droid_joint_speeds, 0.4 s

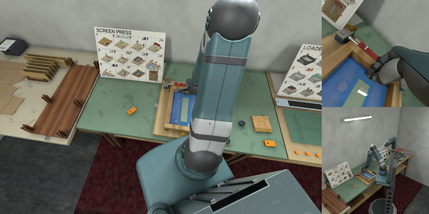R joints 28 31 139 -27 3, 435 -180 36, 1 2 -100, 87 -50 0, 0, tips 16 41 123, 24 49 124, 5 40 120. Torso joints 695. Base. Camera -1 151 766, 47 -18 -86, -35 -94 0

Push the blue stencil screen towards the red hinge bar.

[0.00, -0.07, 0.10, -0.04, 0.00, 1.00, 0.002, -0.004, -0.001, 0.000, 0.003, 0.002, -0.002, 0.001, 0.003, 0.000, 0.000, 0.000, 0.000]
